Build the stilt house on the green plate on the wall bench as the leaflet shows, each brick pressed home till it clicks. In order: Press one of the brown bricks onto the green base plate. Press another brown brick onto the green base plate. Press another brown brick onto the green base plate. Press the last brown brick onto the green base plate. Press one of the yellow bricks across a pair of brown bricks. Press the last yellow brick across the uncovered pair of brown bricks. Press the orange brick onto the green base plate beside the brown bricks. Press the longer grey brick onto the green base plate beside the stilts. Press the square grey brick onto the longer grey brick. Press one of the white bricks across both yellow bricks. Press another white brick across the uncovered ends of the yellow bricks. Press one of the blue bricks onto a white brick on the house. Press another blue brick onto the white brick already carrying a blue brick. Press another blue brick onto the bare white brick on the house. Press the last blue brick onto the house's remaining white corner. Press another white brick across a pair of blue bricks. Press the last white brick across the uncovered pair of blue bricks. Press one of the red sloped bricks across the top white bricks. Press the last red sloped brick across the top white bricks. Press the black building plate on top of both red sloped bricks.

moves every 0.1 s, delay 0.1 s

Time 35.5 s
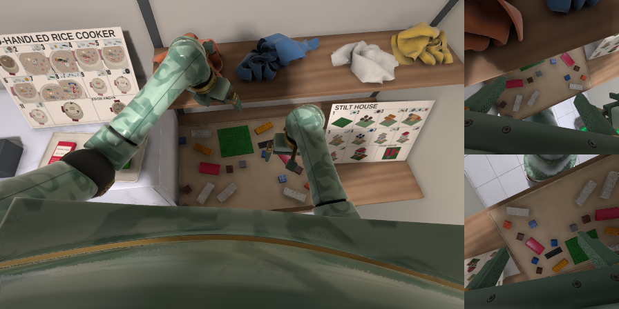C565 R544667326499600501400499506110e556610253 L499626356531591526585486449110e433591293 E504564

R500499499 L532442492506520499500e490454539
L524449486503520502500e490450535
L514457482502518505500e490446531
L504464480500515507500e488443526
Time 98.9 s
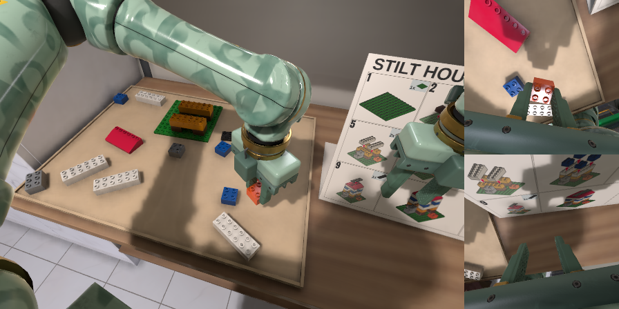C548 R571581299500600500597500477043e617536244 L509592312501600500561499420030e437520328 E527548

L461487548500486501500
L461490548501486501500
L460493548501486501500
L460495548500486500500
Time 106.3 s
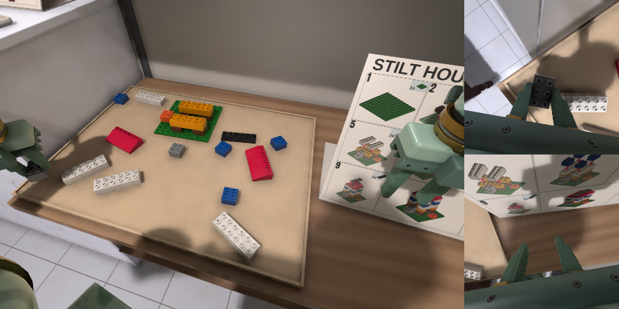C548 R571581299500600500597500477043e618536245 L395598327489597522591500543030e370559251 E527548

L548479539500512499500e505472561
L549483540500512499500e511474559
L549485539501512499500
L550488540501512499500
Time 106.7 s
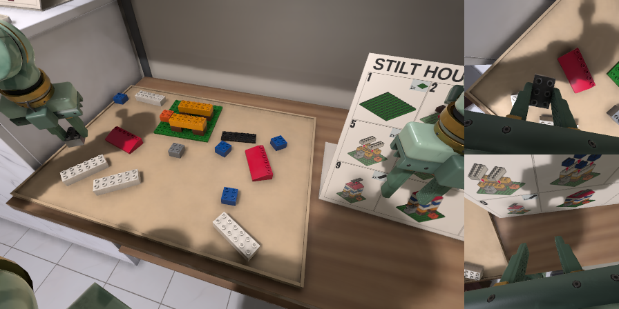C548 R571581299500600500597500477043e617536244 L415588344493597522596501527030e372547277 E527548

L549491540501511500500
L549494540501512500500
L549496540501512499500
L549498540501512499500e539480540
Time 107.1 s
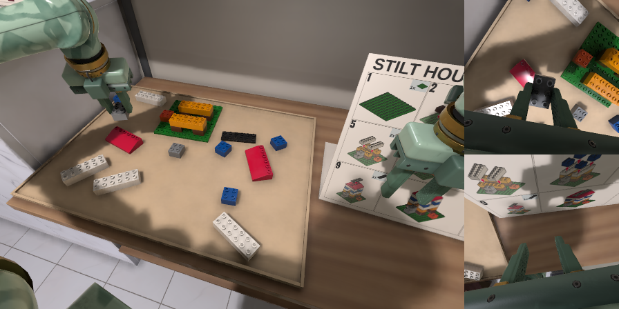C548 R571581299500600500597500477043e617536244 L439584363497597523600501508030e388534305 E527548

L548501540502512499500
L548504540502511499500
L547507539501511500500
L544511537501511500500
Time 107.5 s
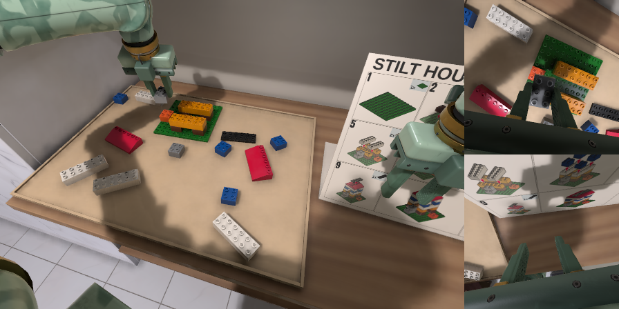C548 R571580299500600500597500477043e618536244 L461586381502597523600500490030e409529321 E527548

L539515533502510499500
L527520525502507499500
L515524516502504500500
L506527508501502500500
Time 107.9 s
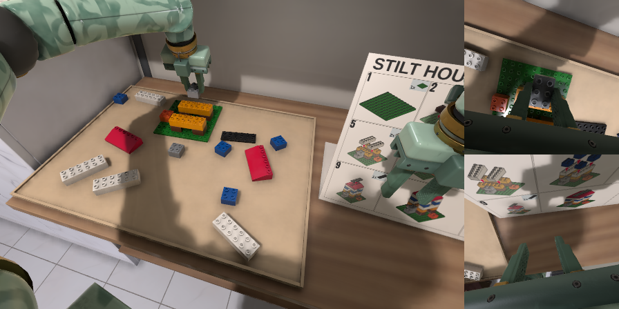C548 R571581299500600500597500477043e617536244 L475592392505597523598500479030e422532327 E527548

L500525503
L497515500
hold
hold
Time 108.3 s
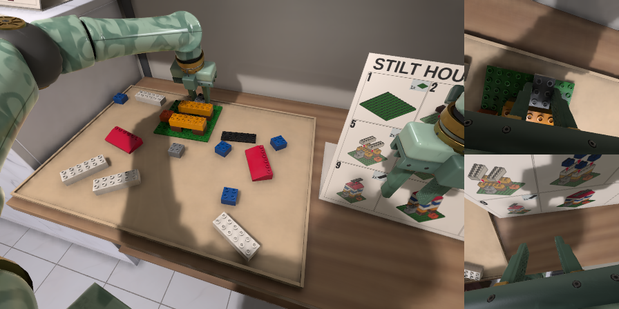C548 R571581299500600500597500477043e617536244 L477602394506597523597500477030e425537328 E527548

L500499500
hold
L499500499
L498502497
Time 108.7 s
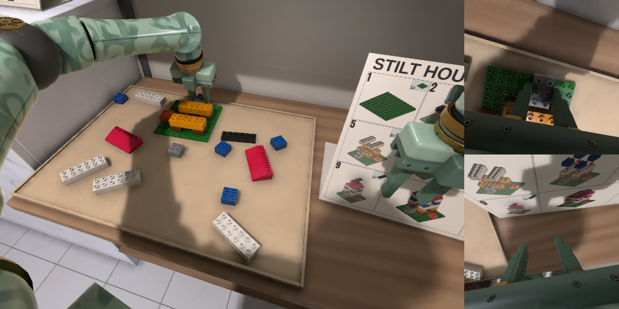C548 R571581299500600500597500477043e617536244 L477602394506597523597500477030e425537328 E527548

L498505496e498498499
L498505498
L499503499
L499505499
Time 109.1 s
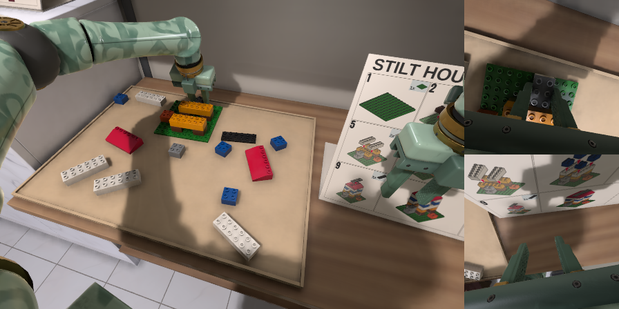C548 R571581299500600500597500477043e617537244 L476604394506597523597500477030e425537328 E527548

L500506500
L500508499
L500511499499500501500
L499514499497500501500
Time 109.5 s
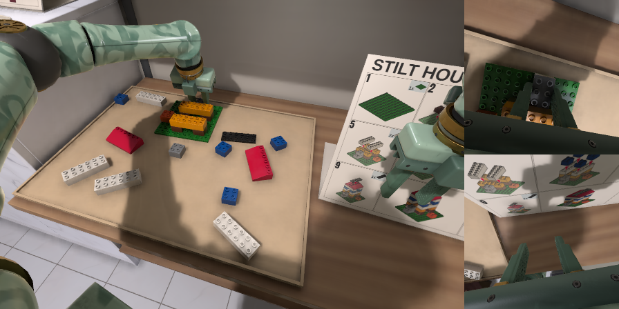C548 R571581300500600500597500477043e618537245 L476605394506597524597500477030e425538329 E527548

L499514499
hold
hold
L499507499499500500500
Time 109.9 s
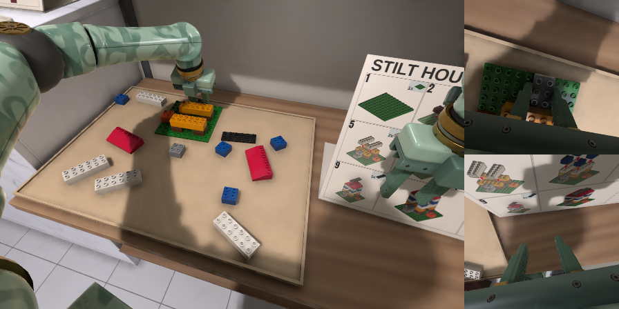C548 R571581300500600500597500477043e618537245 L476606394505597524597500477030e425539329 E527548

L499501499499500500513
L500499500
L500499500500500500500
L500498499
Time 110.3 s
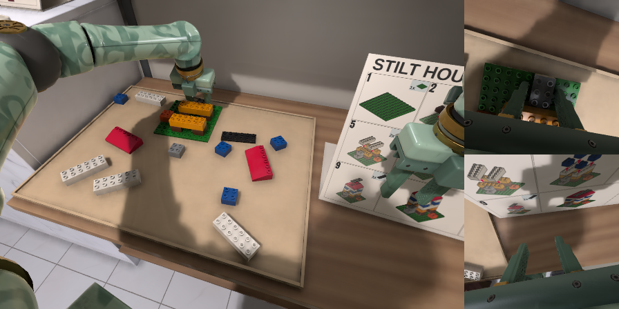C548 R571581299500600500597500477043e617536244 L476606393505597523597500477043e425538328 E527548

L500497499
L500486499
L500474498
L498470491499500500500
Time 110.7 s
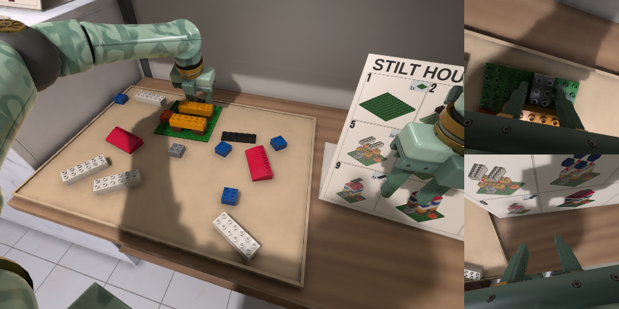C548 R571581299500600500597500477043e617536244 L476602393505597524597500477043e424536328 E527548

L495472482497500500500
L491481467495501501500
L488491452493502502500
L486500441491502503500e470492486
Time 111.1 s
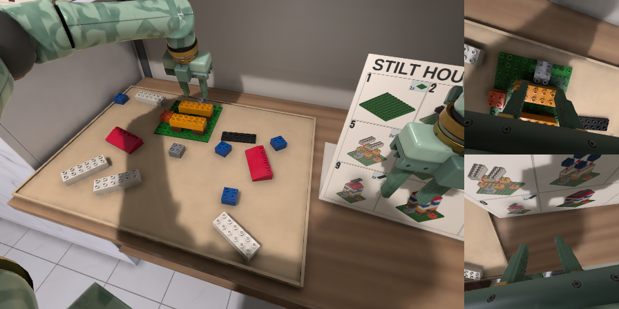C548 R571581299500600500597500477043e617536244 L474592385505598520597500477043e418532326 E527548

L485507436490502503500
L485513438490502503500
L486516444490502502500
L489516459492502502500
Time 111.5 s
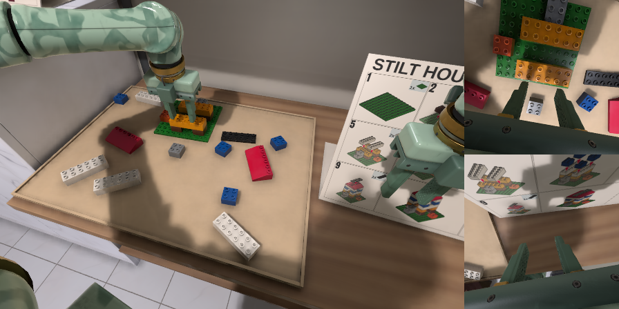C548 R571581299500600500597500477043e617536244 L468594360502600508596500474043e405530319 E527548

L494515474
L497510487497500501500
L499503495498500500500
L500500499
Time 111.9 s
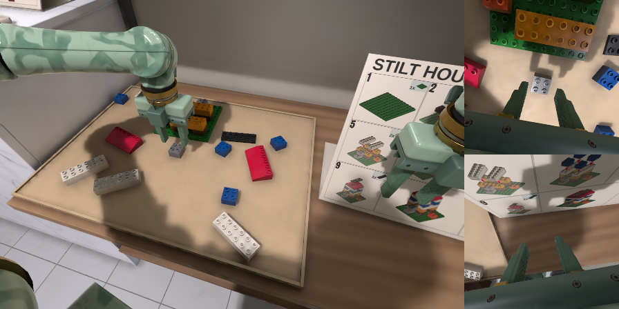C548 R571581299500600500597500477043e617536244 L465600347500600501596500472043e400533316 E527548

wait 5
L500500500
hold
hold
hold
L500505498
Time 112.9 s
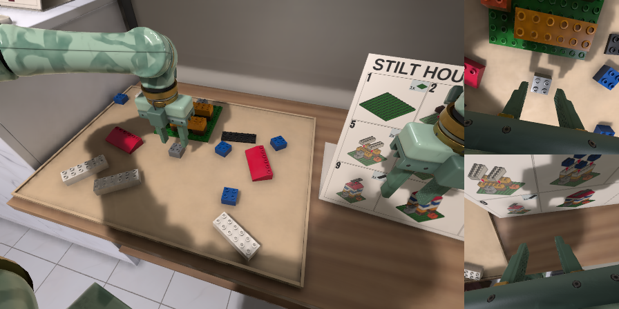C548 R571581299500600500597500477043e617536244 L465600347500600500596500472043e401533317 E527548

L499510498500501500500
L499513499
L499515499
L500511499
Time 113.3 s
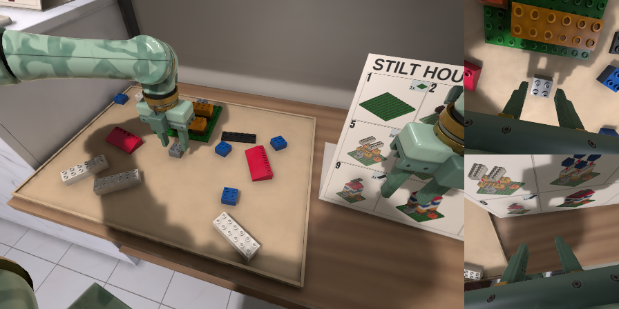C548 R571581299500600500597500477043e618536244 L465605347500600500596500471043e401535317 E527548

L500506500500500500460
L500502500500500500460
L499500499501500500469
hold
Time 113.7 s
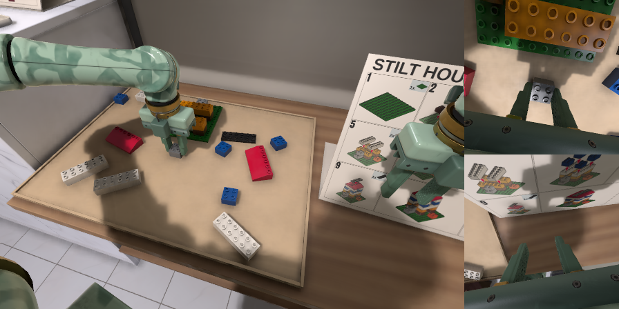C548 R571581299500600500597500477043e617536244 L465607347500600500596500471030e401535317 E527548

L500498501
L501486506
L503473512500499500500
L506465523
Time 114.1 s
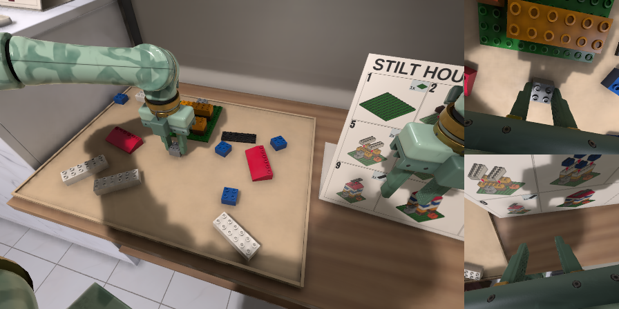C548 R571581299500600500597500477043e617536244 L466603349500600501596500471030e402533317 E527548

L509463535500499500500e521483511
L511469544500498500500e528485514
L512478548e533489515
L512488548501498500500
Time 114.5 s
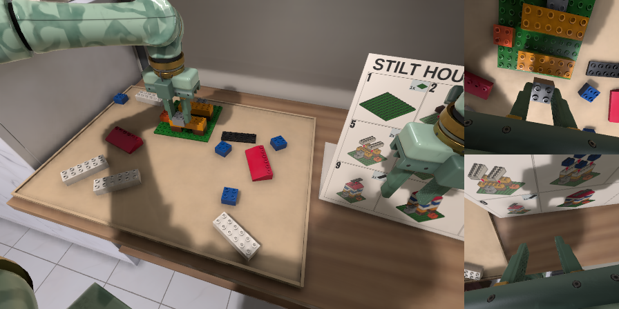C548 R571581299500600500597500477043e617536244 L469589365500600499596500474030e413527323 E527548

L512497548501498500500
L511506545501498500500
L510514540
L506523529501499501500
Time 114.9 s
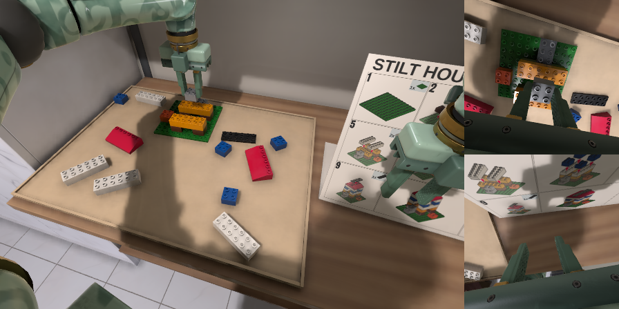C548 R571581299500600500597500477043e617536244 L474588383501600499597499476030e427529328 E527548

L504527518
L501519509
L500508502
hold
